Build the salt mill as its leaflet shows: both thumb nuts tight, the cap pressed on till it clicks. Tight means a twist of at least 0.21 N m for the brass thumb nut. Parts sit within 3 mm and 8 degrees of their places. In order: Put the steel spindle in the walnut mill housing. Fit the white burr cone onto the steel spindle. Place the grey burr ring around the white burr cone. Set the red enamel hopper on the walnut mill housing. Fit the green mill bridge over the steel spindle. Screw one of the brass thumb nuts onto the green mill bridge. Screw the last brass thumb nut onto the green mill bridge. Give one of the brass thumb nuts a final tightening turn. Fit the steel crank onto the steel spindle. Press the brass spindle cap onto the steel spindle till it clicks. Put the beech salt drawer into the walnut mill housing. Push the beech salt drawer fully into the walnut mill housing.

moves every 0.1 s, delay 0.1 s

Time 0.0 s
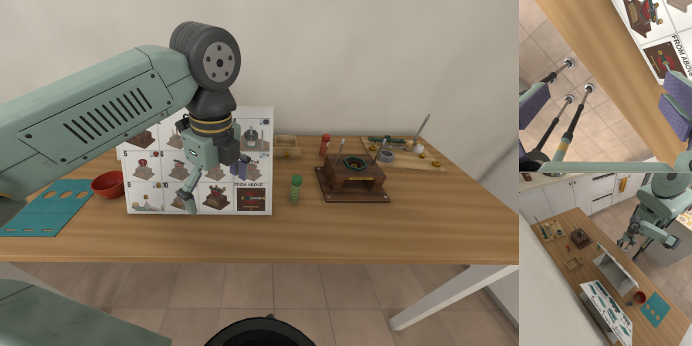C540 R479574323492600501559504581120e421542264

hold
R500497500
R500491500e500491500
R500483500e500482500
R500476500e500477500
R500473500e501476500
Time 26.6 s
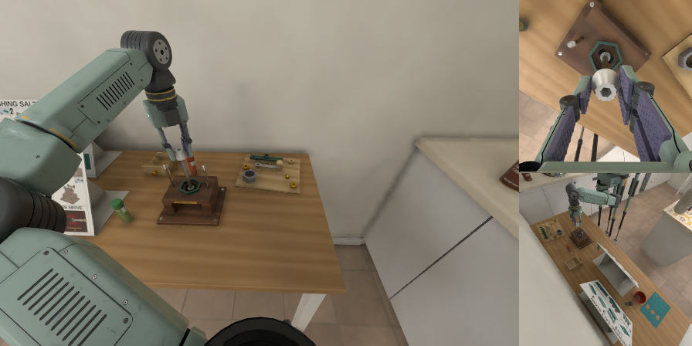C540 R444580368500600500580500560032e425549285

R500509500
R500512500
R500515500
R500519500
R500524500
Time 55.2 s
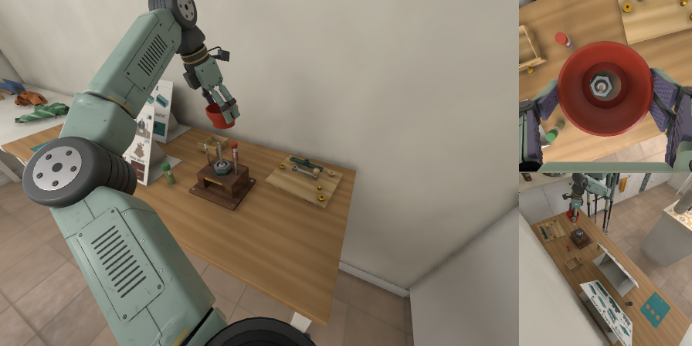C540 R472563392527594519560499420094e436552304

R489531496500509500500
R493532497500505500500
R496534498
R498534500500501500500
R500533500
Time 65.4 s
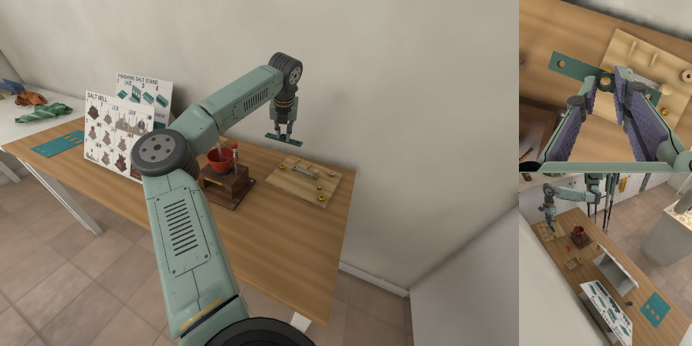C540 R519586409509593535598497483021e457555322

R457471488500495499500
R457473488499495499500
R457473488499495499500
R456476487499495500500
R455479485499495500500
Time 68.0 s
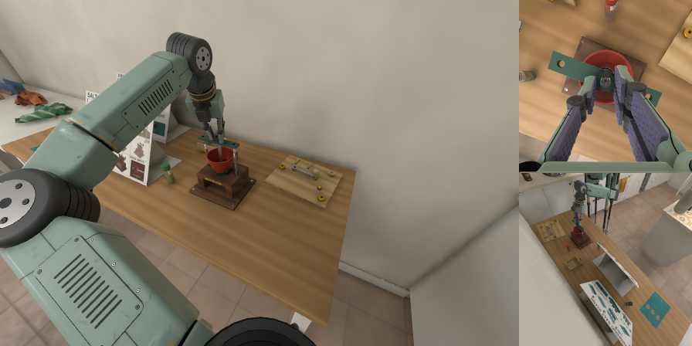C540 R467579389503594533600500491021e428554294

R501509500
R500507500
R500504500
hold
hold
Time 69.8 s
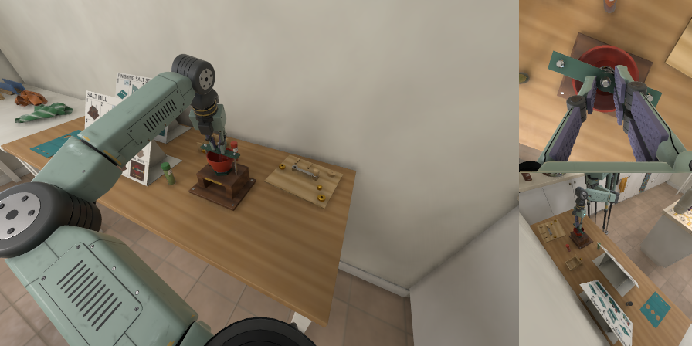C540 R467588389503594533599500490021e425560293

R500505500
hold
hold
R500501500499500500514
hold
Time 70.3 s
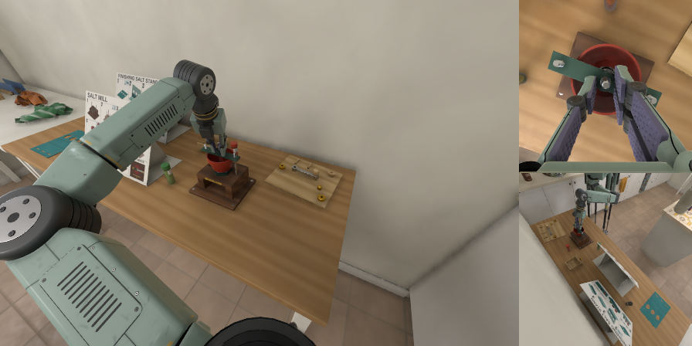C540 R467590389503594533599500490021e425561293

hold
hold
hold
hold
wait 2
R501493500
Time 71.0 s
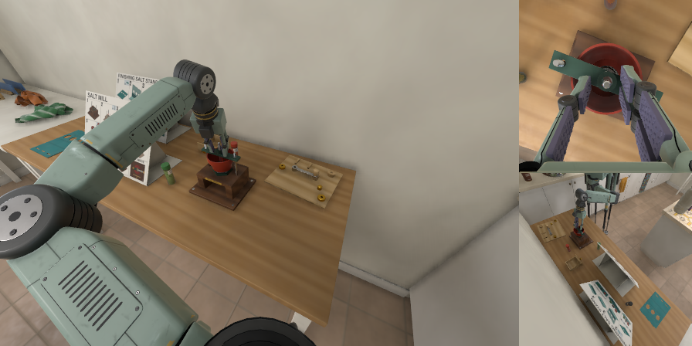C540 R467590389503595532599500490035e425561293

R501485501
R504475503501499500500
R507471505501497500513
R516471510502493500500
R525477516502490499500
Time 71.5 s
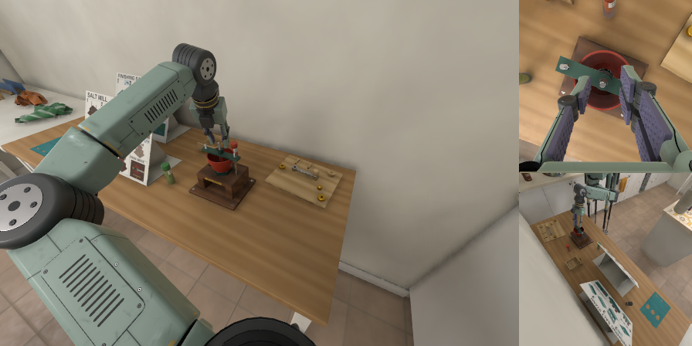C540 R470579391502594534600500493039e430553296

R532489520502487499500
R536500521501485499500
R537509519499485499500
R536515517496485498500
R535520515494485497500
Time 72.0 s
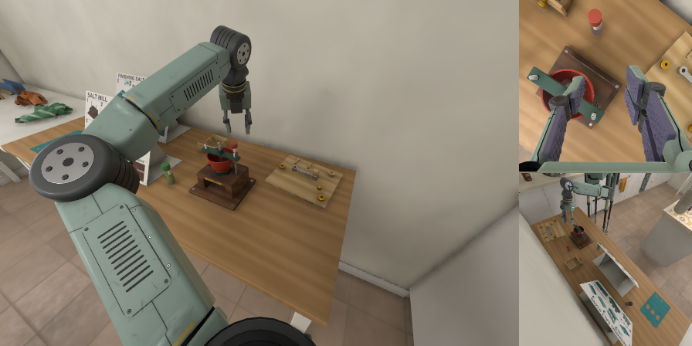C540 R488577401496594533598498518048e445548310

R535523514492485496500
R535525513491486496500
R537528514491485496500
R539531514491485496500
R538532513491485496500
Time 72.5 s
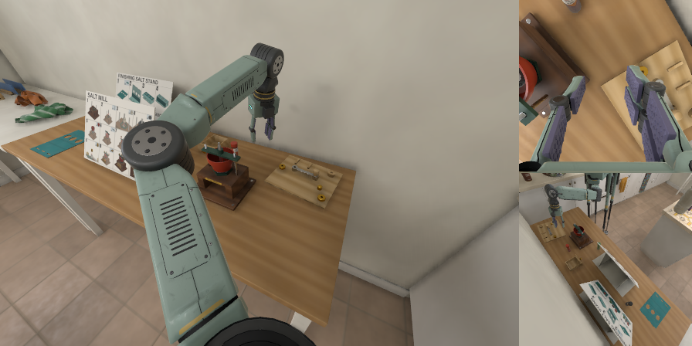C540 R507591408495599516589497545048e465553326

R536535513491486496500
R531535512493488496500
R525535509495491497500
R516532506497494498500
R509524503
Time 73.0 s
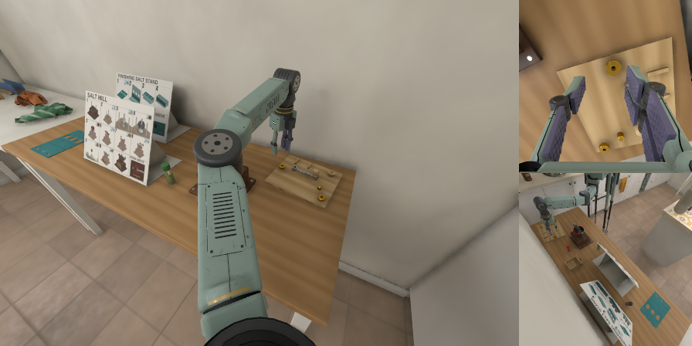C540 R524609414500600501577500564048e484564335

R504516502500499500500
R502508500
hold
hold
hold
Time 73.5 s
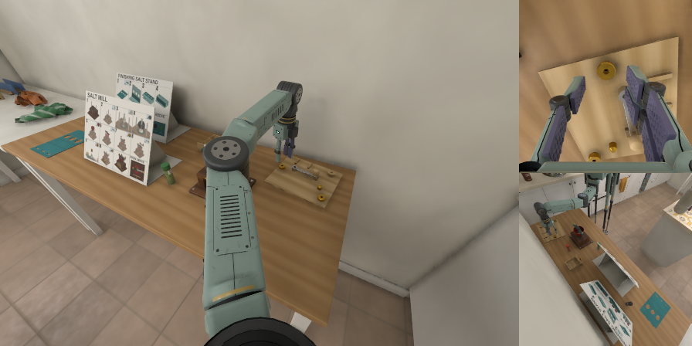C540 R526616414500600500576500566048e484566335

hold
R500507501
R500515501
R500521501
R501522500
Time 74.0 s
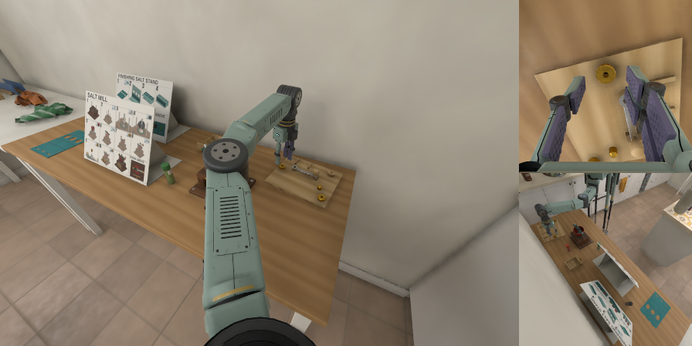C540 R526621415500600500576500565048e483569335

R501519499
R500514500
R499509500
R500505500
hold
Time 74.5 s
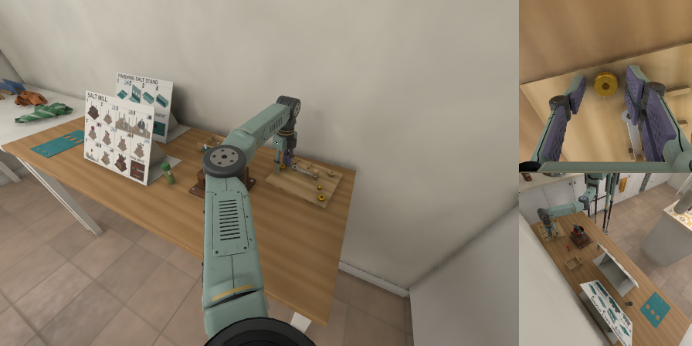C540 R526628415500600500576500566048e482572336

hold
R500500500500500500460
R500500500500500500460
R500500500500500500460
R500500500500500500460
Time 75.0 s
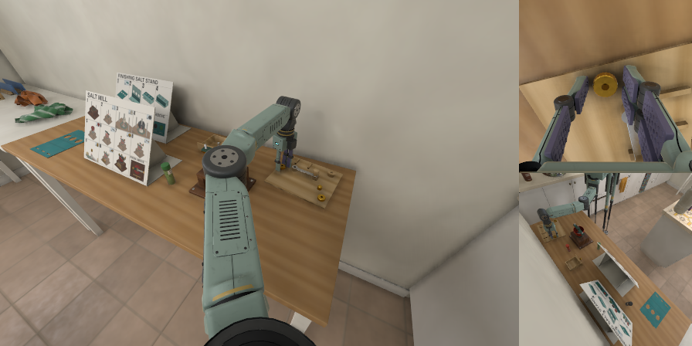C540 R526628415500600500576500566033e482572336

hold
hold
hold
hold
hold
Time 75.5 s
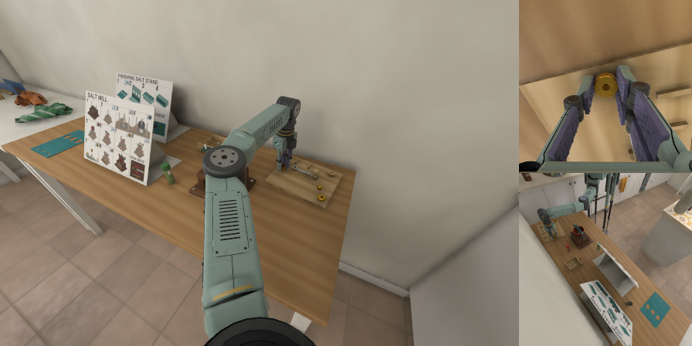C540 R526628415500600500576500566026e482572336

hold
R500493500
R500486500
R498475499
R495468497501499500500
R489462494503498500500
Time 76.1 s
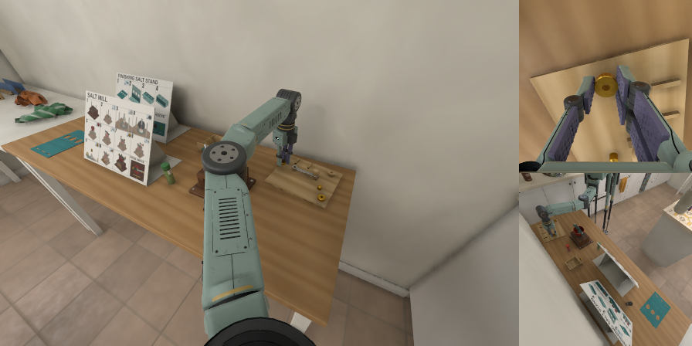C540 R525618414500600501575499566026e482567335

R483459490505497500500
R477459487507496499500e463481484
R474462484508495499500e459483480
R471464483509494499500
R469464482509494500500
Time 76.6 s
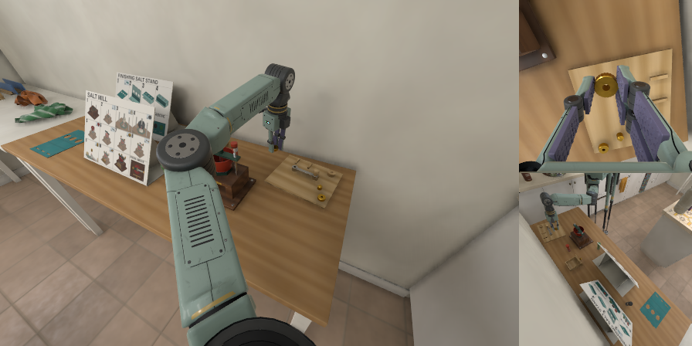C540 R513597407500599515570489571026e462556325

R468464482509494500500
R469465482509494499500
R469468481508494499500
R468470480505494499500
R470477479499494499500
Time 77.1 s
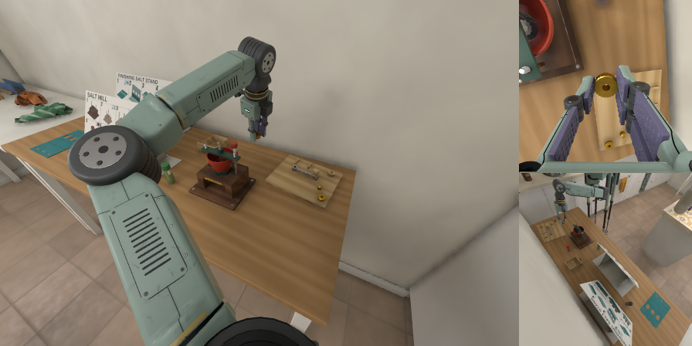C540 R496579397499595531561476576026e444547309

R473484480493494499500
R476492481488495498500
R479499482484496498500
R484508485485497498500
R488514488487497498500
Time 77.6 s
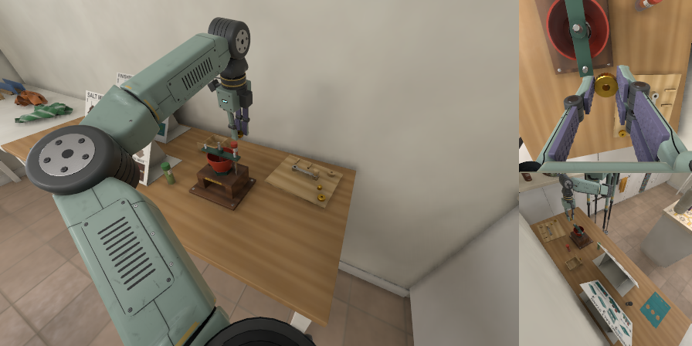C540 R484576387500599511554491584026e442545306

R491519491490498499500
R494520494494499500500
R497517497497499500500
R498511499
R500506499
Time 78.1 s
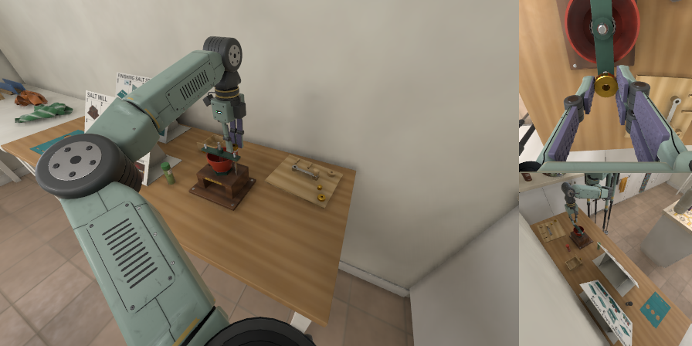C540 R481584384501600501551499586026e440549307

R500502500
hold
hold
R501502500
R501504500
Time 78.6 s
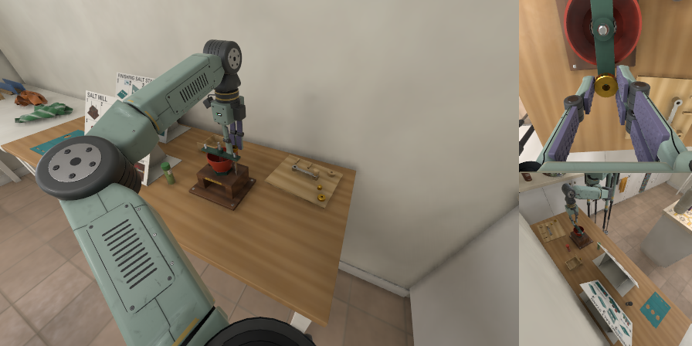C540 R481585384501600501551499586026e440550307

R500507500
R500508500
R500508500
R500507500e498505501
R500505500e498505501
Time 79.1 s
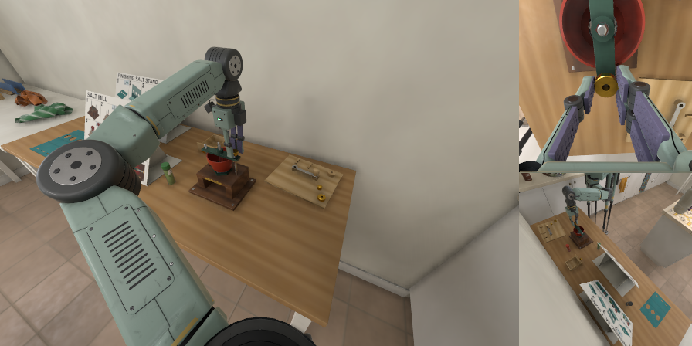C540 R481589384501600501551499586026e439552307

R500503500e499503501
Re499501499
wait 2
R500501501501522501500
R500501501501544501500
R500501501501553501500
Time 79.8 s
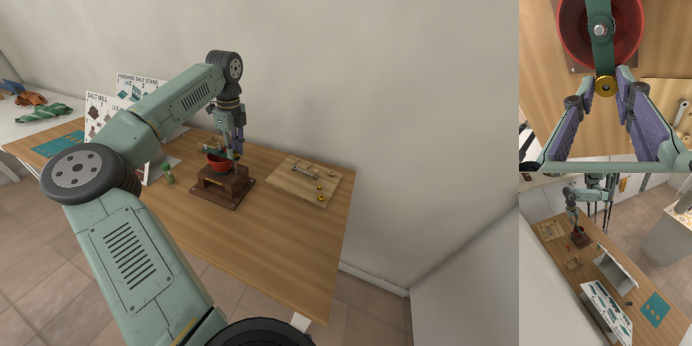C540 R481590384500600501569499573026e439554307

R500501500501554500500e499499499
R500501500500553500500
R500501500500553501500
R500501500500554501500e500499499
R500501500501554501500e500494497
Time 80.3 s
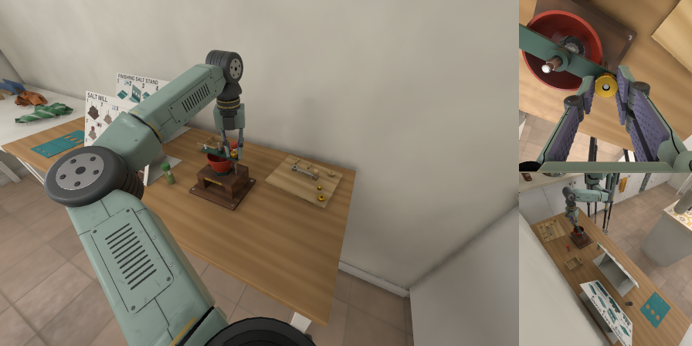C540 R481590384501600501598499482026e439554307

R500501500501553501500
R500501500500554501500
R500501500500553501500e500500500
R500501499500554501500e500495498
R499501499501553501500
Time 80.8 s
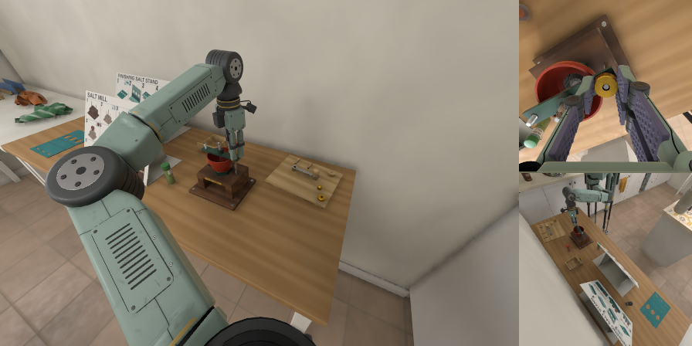C540 R481590384501600501538500408026e439554307

R499501499501553501500
R499501500501553501500e500500500
R499501500500553501500e501495498
R499500500501553501500
R499500500501553501500
